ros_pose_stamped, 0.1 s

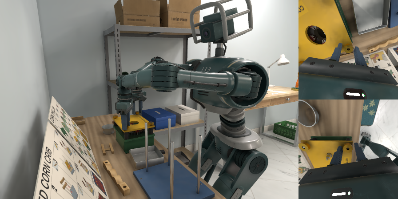R 399 -242 136, 1 0 -100, -88 -48 0, 37. L 476 -19 137, 1 0 -100, 36 93 0, 38. Base. Camera 508 849 455, -16 -96 -22, -99 17 -2
right_pose: {position: {x: 0.3989, y: -0.2420, z: 0.1364}, orientation: {x: -0.860, y: 0.510, z: -0.003, w: 0.001}}
right_gripper: {position: 0.0375}
left_pose: {position: {x: 0.4764, y: -0.0190, z: 0.1372}, orientation: {x: 0.182, y: 0.983, z: -0.001, w: 0.005}}
left_gripper: {position: 0.0377}
base: {forward: 0.0000, left: 0.0000, turn_left: 0.000}

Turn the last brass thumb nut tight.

right_pose: {position: {x: 0.3989, y: -0.2420, z: 0.1362}, orientation: {x: -0.921, y: 0.390, z: -0.003, w: 0.001}}
left_pose: {position: {x: 0.4763, y: -0.0191, z: 0.1374}, orientation: {x: 0.041, y: 0.999, z: -0.005, w: 0.006}}
base: {forward: 0.0001, left: 0.0002, turn_left: 0.000}
